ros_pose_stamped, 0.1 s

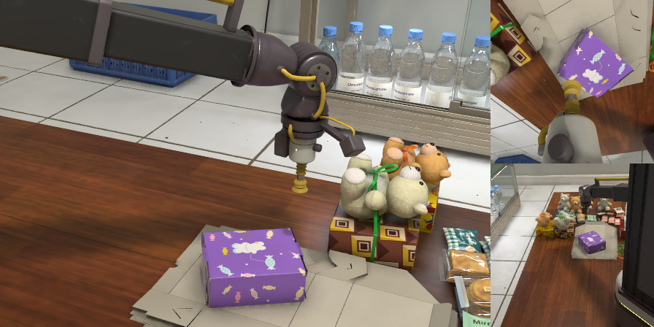R 96 803 177, 0 0 -100, 57 -82 0, 40. Camera 832 405 635, -83 34 -45, 37 93 2
pose: {position: {x: 0.0958, y: 0.8034, z: 0.1766}, orientation: {x: 0.954, y: 0.301, z: 0.002, w: 0.001}}
gripper: {position: 0.0400}

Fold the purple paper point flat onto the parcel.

finished: true
